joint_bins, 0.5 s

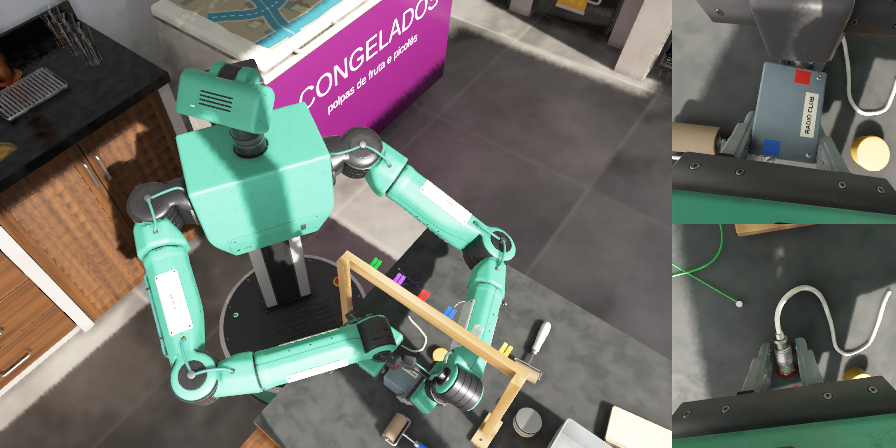R joints 76 2 -87 88 -98 84 -125, 490 160 832, -9 15 -98, -51 84 17, 27. L joints 61 37 -62 86 -84 105 -102, 564 196 826, -43 -26 -86, -51 86 0, 60. Torso joints 560. Base. Camera 939 -43 2047, -58 15 -80, 32 94 -6

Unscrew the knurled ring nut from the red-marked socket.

65 159 184 119 195 78 44 63 128 129 128 128 128 128 128 116 128 128 128 128
